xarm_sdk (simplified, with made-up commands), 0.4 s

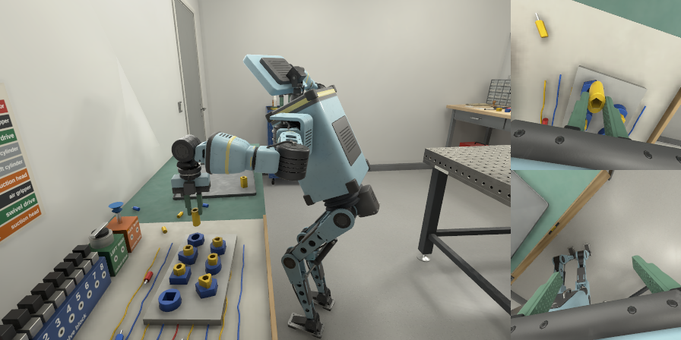R 307 -303 331, 0 0 -100, 0 -100 0, 110. L 194 677 119, 0 -1 -100, -84 -54 0, 23. Base. Camera -381 1263 528, 48 -81 -33, -87 -49 -4
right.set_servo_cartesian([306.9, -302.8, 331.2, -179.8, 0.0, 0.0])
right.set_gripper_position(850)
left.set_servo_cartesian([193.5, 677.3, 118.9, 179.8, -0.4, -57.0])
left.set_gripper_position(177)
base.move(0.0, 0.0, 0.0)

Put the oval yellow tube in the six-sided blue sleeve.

right.set_servo_cartesian([307.2, -302.8, 331.1, -179.8, 0.0, 0.0])
left.set_servo_cartesian([183.5, 700.6, 113.3, 180.0, 0.0, -56.6])
left.set_gripper_position(112)
base.move(-0.1, 0.2, 0.0)
